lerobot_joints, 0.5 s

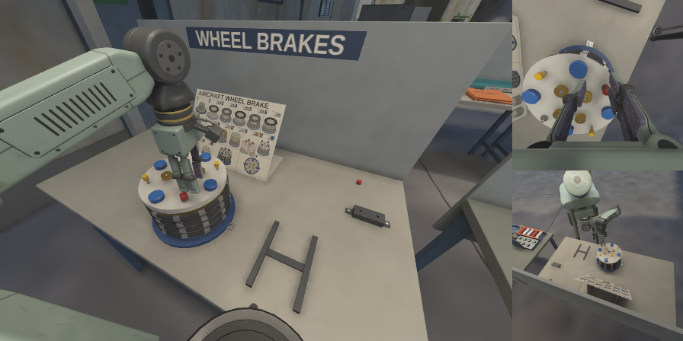R joints -80 113 59 114 55 106 64, 573 91 220, 0 0 -100, -94 33 0, 38. Torso joints 621. Base. Head -8 40. Camera 240 -11 510, 76 -10 -64, -13 -99 0
{"j1.pos": -79.6, "j2.pos": 113.4, "j3.pos": 59.2, "j4.pos": 113.6, "j5.pos": 55.1, "j6.pos": 106.0, "j7.pos": 64.1, "grip.pos": 32, "t1.pos": 620.5, "forward.pos": 0.0, "left.pos": 0.0, "turn_left.pos": 0.0, "pan.pos": -7.7, "tilt.pos": 40.0}

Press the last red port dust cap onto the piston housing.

{"j1.pos": -59.7, "j2.pos": 120.1, "j3.pos": 59.8, "j4.pos": 104.1, "j5.pos": 51.4, "j6.pos": 107.5, "j7.pos": 50.2, "grip.pos": 32, "t1.pos": 620.5, "forward.pos": -0.1, "left.pos": -0.1, "turn_left.pos": 0.0, "pan.pos": -7.7, "tilt.pos": 40.0}
